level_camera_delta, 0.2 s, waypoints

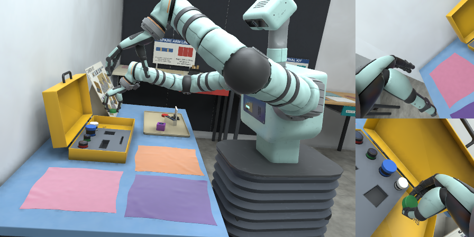R -251 356 1276, 1 100 1, -99 1 -13, 25, tips 13 19 105, 17 57 105, 3 57 105. L -118 117 793, 0 100 0, 99 0 17, 81, tips 13 10 103, 18 -89 104, 3 -90 105. Base. Camera 488, 3 28 96, 99 -11 0

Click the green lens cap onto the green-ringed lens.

R485500459499496501486t502521494i499487496m501492497 L500500500500500500500 B500500500
